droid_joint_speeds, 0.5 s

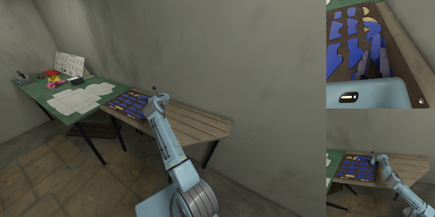R joints -2 70 -45 62 -31 -64 -100, 870 -142 62, 90 27 -33, 34 -93 14, 23. Torso joints 420. Head -26 38. Camera 18 147 620, 71 -35 -62, -44 -90 0

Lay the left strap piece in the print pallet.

[-0.04, 0.01, -0.02, -0.03, 0.00, 0.09, 0.01, 0.76, 0.000, 0.00, 0.00]
